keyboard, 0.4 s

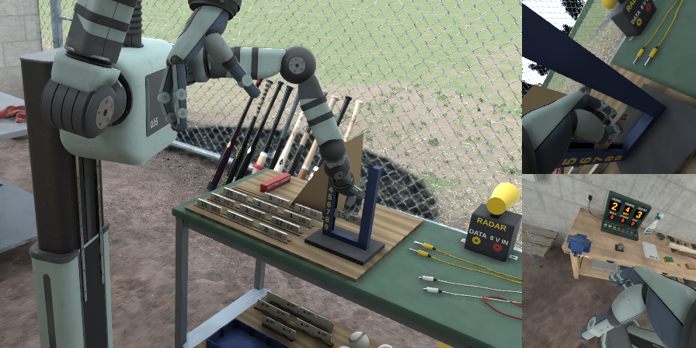R -42 165 627, 44 88 -18, -84 34 -43, 81, tips 13 -10 103, 18 89 104, 3 90 105, -11 90 102. L 295 658 1378, -4 100 5, -66 2 -76, 2, tips 14 -30 105, 21 -45 105, 3 -44 104, -10 -44 102. Base. Camera 766, 2 37 93, 100 -7 0

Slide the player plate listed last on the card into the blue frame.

L> f41 x2
